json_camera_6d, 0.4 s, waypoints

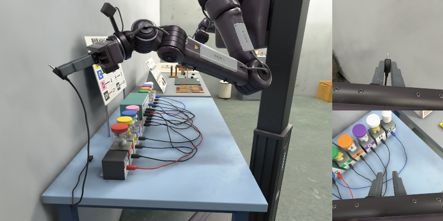R 120 -279 1412, -41 70 59, 63 -25 74, 20. L -226 -92 507, -81 47 -34, -50 -27 82, 13. Base. Camera 462, 0 -95 -31
{"right": {"position": [0.120, -0.279, 1.412], "rotation": [-0.659, -0.671, 0.339, 0.630, -0.247, 0.736], "gripper": 0.020}, "left": {"position": [-0.226, -0.092, 0.507], "rotation": [-0.291, -0.839, -0.461, -0.505, -0.274, 0.818], "gripper": 0.013}, "base": [0.000, 0.000, 0.000]}

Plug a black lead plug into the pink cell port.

{"right": {"position": [0.120, -0.279, 1.412], "rotation": [-0.659, -0.671, 0.339, 0.630, -0.247, 0.737], "gripper": 0.020}, "left": {"position": [-0.138, 0.018, 0.569], "rotation": [-0.572, -0.670, -0.472, -0.391, -0.283, 0.876], "gripper": 0.000}, "base": [0.000, 0.000, 0.000]}
